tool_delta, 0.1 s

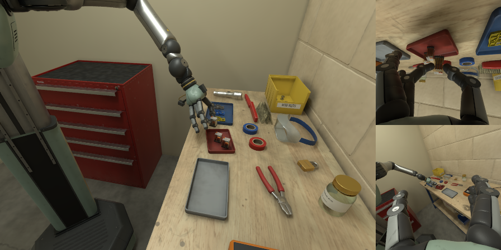R -366 8 31, 75 7 66, 64 19 -75, 126, tips 0 -75 145, 23 74 147, 0 74 147, -23 74 147. L 88 379 620, 54 76 -37, 55 1 83, 16, tips 0 18 144, 23 -78 145, 0 -15 146, -23 -79 145. Camera 463, 0 55 83, 100 1 0

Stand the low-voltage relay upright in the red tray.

R500500500500500500500 L503500505500500500486t500491496i500499500m500514494r500499500
